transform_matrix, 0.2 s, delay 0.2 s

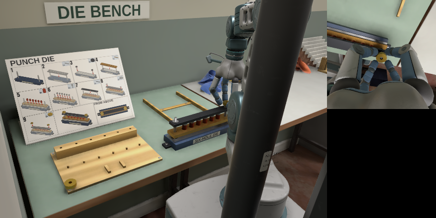R 429 -173 111, 0 0 -100, -34 -94 0, 34, tips 0 -26 157, 27 0 157, 0 27 157, -27 0 157. Base. Camera -296 411 514, 81 -37 -44, -40 -92 4
matrix: 0.940 -0.340 0.004 0.429 -0.340 -0.940 -0.004 -0.173 0.005 0.002 -1.000 0.111; gripper: 0.034; thumb: 0.000 -0.026 0.157; index: 0.027 0.000 0.157; middle: 0.000 0.027 0.157; ring: -0.027 0.000 0.157
base: 0.000 0.000 0.000

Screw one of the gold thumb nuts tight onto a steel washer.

matrix: 0.841 0.540 0.006 0.429 0.540 -0.841 -0.001 -0.174 0.005 0.004 -1.000 0.111; gripper: 0.035; thumb: 0.000 -0.027 0.158; index: 0.028 0.000 0.157
